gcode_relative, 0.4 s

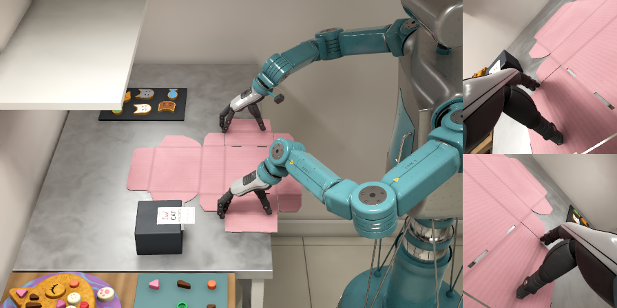R 569 -179 896, -5 0 -100, 100 2 -5, 96, tips 15 -12 123, 21 106 124, 4 108 125. L 559 199 897, -4 0 -100, -100 -2 5, 96, tips 15 12 123, 21 -106 124, 5 -108 125. Base. Camera 572 1429 2015, 2 -80 -60, -100 -2 0

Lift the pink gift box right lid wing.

T1 G91 G1 X-2.3 Y1.5 Z0.0
T1 M100 (middle) 0.1 -1.0 0.5
T2 G91 G1 X-2.2 Y1.6 Z0.3
T2 M100 (middle) -1.1 1.6 -0.5
